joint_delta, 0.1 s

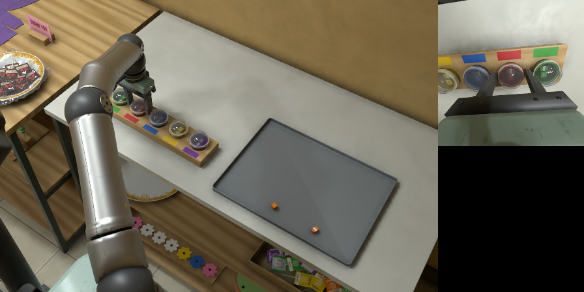R joints -53 62 -31 58 30 66 27, 575 426 50, 1 0 -100, 4 100 0, 64. Torso joints 488. Base. Camera -213 -367 1181, 54 34 -77, 55 -84 1

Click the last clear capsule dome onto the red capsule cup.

R499494499499497507502500 B500500500
